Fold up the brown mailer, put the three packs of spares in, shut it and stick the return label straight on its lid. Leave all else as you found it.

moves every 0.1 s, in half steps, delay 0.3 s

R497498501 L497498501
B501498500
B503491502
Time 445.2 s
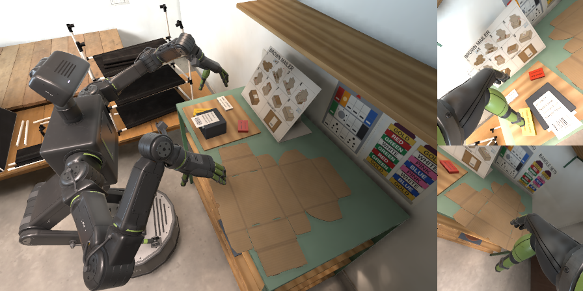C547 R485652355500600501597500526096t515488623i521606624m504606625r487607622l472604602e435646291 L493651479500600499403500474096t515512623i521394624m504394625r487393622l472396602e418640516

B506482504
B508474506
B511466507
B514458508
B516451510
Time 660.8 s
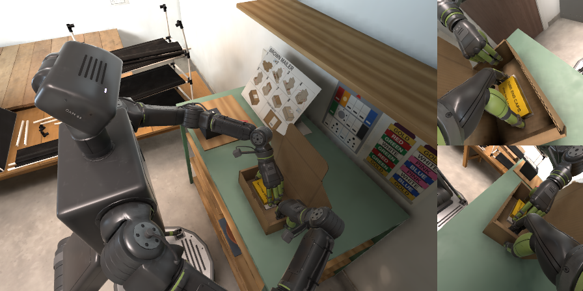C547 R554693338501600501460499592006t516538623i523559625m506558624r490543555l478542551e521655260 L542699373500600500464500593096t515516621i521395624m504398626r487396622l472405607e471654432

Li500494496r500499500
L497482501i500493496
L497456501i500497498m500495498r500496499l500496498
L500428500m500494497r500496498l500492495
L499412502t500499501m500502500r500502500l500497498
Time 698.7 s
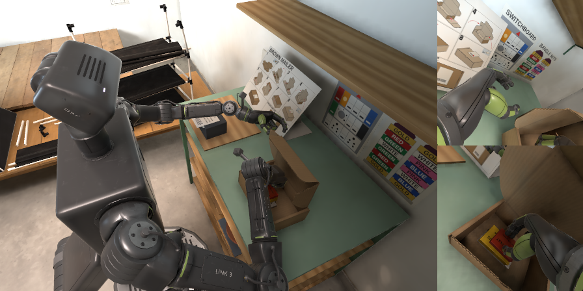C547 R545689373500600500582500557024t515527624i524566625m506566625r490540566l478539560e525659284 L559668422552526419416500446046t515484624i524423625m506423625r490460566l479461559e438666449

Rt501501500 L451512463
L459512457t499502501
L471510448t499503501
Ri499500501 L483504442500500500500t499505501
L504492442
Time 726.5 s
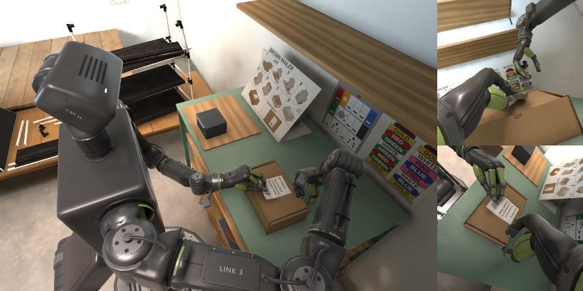C547 R566666347508596474469528591030t515524624i524569625m506570625r490540566l478539559e536621275 L536679363587547487451584477000t515460624i523451625m506447625r490457556l478458550e424694411

R485508531
R474520561
R467528573
R470528570501500498500
R475532555
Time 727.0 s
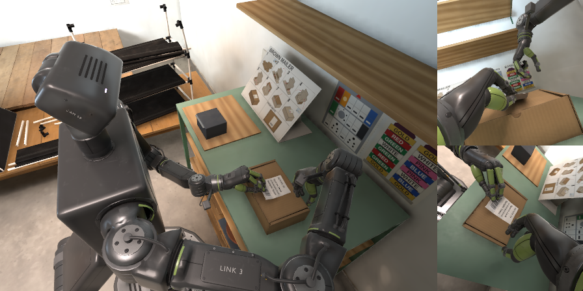C547 R566667349508596474469528591030t515524624i524569625m506570625r490540566l478539559e536621277 L536680363587547488451584476000t515460624i523451625m506447625r490457556l478458550e424694411

R481534538
R489534522
R492532512
R496528505
R497522501
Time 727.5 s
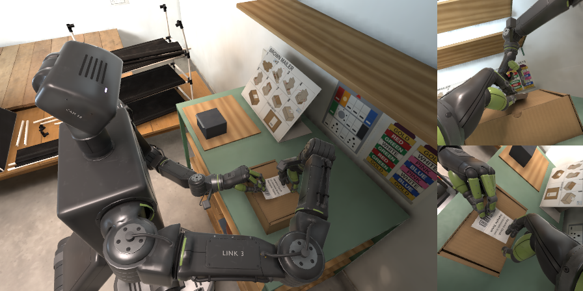C547 R559675365509596473469528591030t515524624i524569625m506570625r490540566l478539559e537626288 L536680364587547488451584476000t515460624i523451625m506447625r490457556l478458550e424694411

R499518497i500503501
Ri500505502
Ri501507502m500505502
Ri501509502m500506502
Ri501510503m500507503
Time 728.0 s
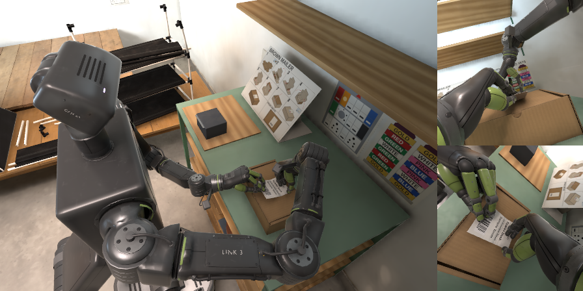C547 R558680367509596475469527591026t515524624i523564624m506566624r490540566l478539559e536629290 L536680364587547488451584476000t515461624i523451625m506448625r490457556l478458550e424694411

Ri501511503 Lm500501499
Ri501512503m501508503 Lt501493497i499505498
Ri501513503 L500496500t500498499i500502499m500501500
Rm501508503 L502494501t500501500i500499500m500499500
Ri501514502m501509503 L501492503t500502500i501493502m500496500
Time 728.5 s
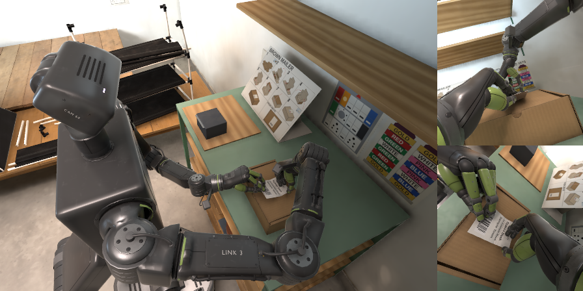C547 R558680367509596475469526591026t515524624i523565624m506567624r490540566l478539559e536629290 L536680364587547488451584476000t515461624i523450625m506448625r490457556l478458550e424694411

R501518496i501515502 L501494503t501499500i500497501m500498500
L503494503t501501500i500495501m500497501
Ri501516502m500509503 L501494503t501507500i500487501m500493501r500501502l500501501
L492494499t501509500i500491500r500504504l501502505
Ri502517502m500509503 L482496496t501508499i500493499m500494500r500501505l500501504
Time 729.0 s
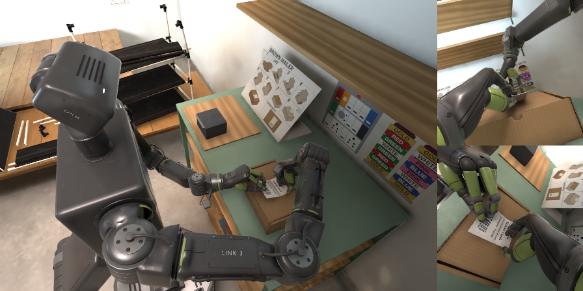C547 R558680367509596475469526591028t515524624i523566625m507568625r490540566l478539559e536629290 L536678364587547488451584476001t514464624i523450626m506446624r490457556l478458550e425694411

L475494492t502503499i501495499r500501503l501502504
Ri502517502m500509503 L470492490r500499504l500501504
Ri501516502m500508503 L467490491t505499499l501501504
L469490492t506498499r500499503
L478492491r500500502
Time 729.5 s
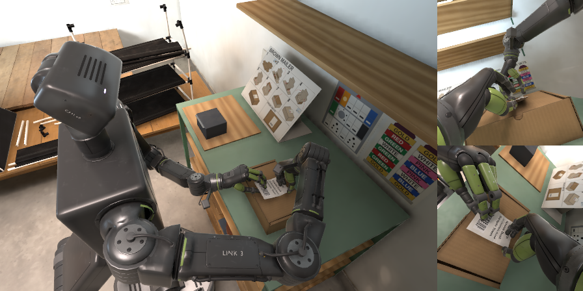C547 R558680367509597476469526591030t515524624i524569625m506570625r490540566l478539559e536629290 L534678363587547489451584476021t511474624i523439625m506438625r490459561l479461555e423694411

Ri500513501 Lt507497500l500500501
Ri500512501m500505501 Lt506497500r500501501
Ri500511501 L493496496t506497500r500501501
Ri500510501m500504501 Lt499496500
Rm500503501 Lt497497500
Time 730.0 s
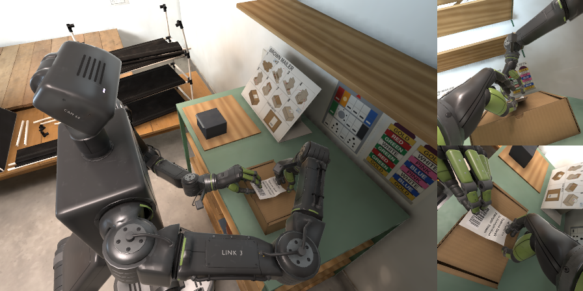C547 R558679367508597476469525591032t515524624i525572626m506572626r490540566l478539559e536629290 L530677362587547488451584476021t513474624i524437625m506438625r490459565l479461559e421694411

Ri500509501 L506502502
Rm501502501 L506502502
Ri500508501 L504502501
Rm501501500
Ri500507501
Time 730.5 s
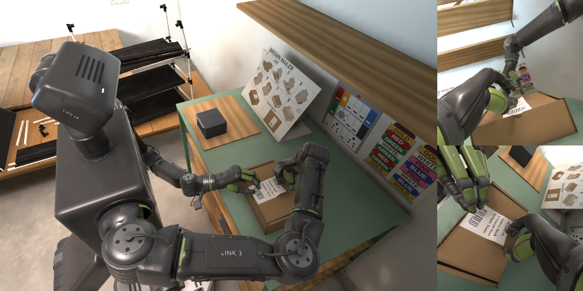C547 R558680367509597476469525592033t515524624i524572626m506572626r490540566l478539559e536629290 L529677362587547488451584476016t516469624i524437625m506438625r490460566l479461559e420694411

Ri500507502
Rm500501500
Ri500507502 L493492515t500512500i500488500m500488500
L475480544
R503514491i501507502m500499500 L464470570
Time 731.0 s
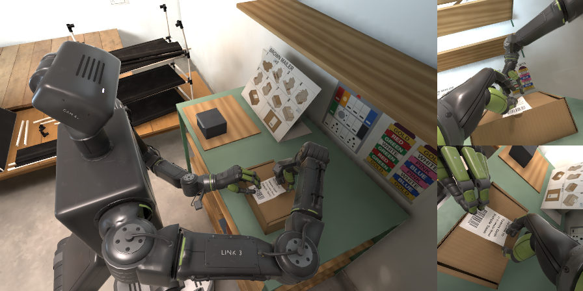C547 R558680368509597476469525592032t515524624i523571625m507571626r490540566l478539559e536629290 L529677362587547488451584476016t515469624i524437625m506438625r490460566l479461559e420694411

R504500489m500498500e503486499 L465466581
R492490485i501506501e502484488 L471464581
R465488478i501503500 L475462580
R451496477498498499500i501499499 L477462583
R463512486i500494499 L474466584
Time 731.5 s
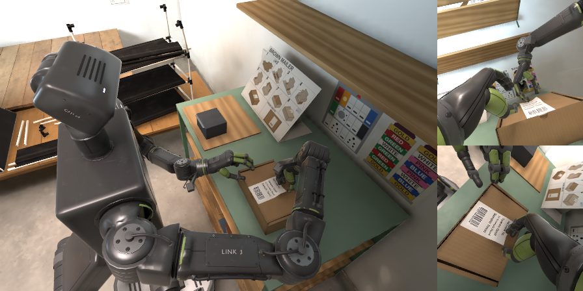C547 R558679367509596475469527591033t515524624i524574627m507570626r490540566l478539559e536628289 L522670377587548488451584476040t515480624i524426625m506426625r490460566l479461559e414690423

R485520495500500500500i499494499 L475470587
R504514501i499496499 L477472587
R513510500i500499500 L483478570e458444545
R517508499 L491488535500500500500e477474520
R517508499i500502500 Le492496504
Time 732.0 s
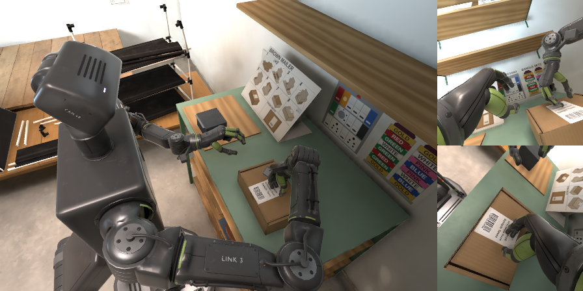C547 R550680364509596475469527591030t515524624i524569626m507570626r490540566l478539559e536628284 L516661400587547488451584476040t515481624i524426625m506426625r490460566l479461559e403676444

hold
Ri500504501
Ri500504501m500503501
Ri500505501
Rm499504501
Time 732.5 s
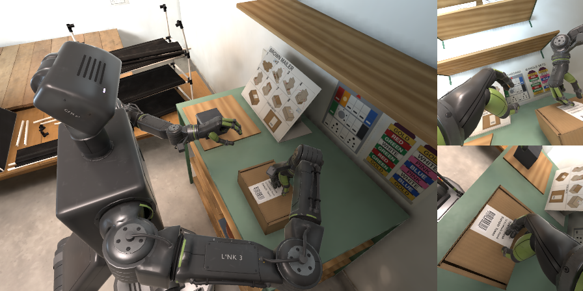C547 R553680365509596475468527591028t515524624i524567624m507567625r490540566l478539559e536629285 L514659407587547487451584476040t515481624i524426625m506426625r490460566l479461559e398668450

Ri500506501
Ri500506502
Ri500507502m500504502 L501498498
Rm500504502
hold
Ri501508502m501504502
R502508501
R497508516
R489508532i500509501
R491508522i501510501m500505501
R498508499i501511501
R509508473m500506502
